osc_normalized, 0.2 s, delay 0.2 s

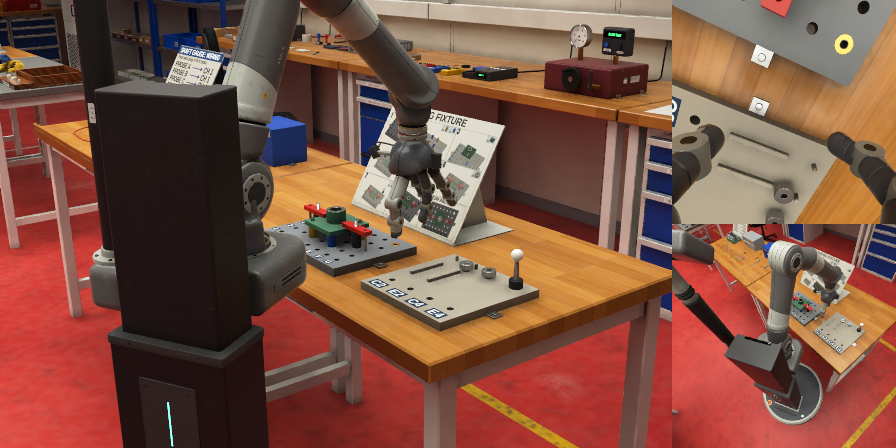R 487 -170 112, 1 1 -100, 99 -17 0, 87, tips 0 -63 176, 30 122 160, 0 47 178, -30 125 157. Base. Camera -1105 -778 674, 85 42 -32, 44 -90 -3

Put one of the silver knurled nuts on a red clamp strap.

[-0.061, -0.325, -0.023, -0.006, 0.002, 0.224, 0.18, 0.000, 0.033, 0.001, 0.000, 0.000, 0.000, 0.000, 0.001, 0.000, 0.000, 0.000, 0.000, 0.000, 0.000, 0.000]
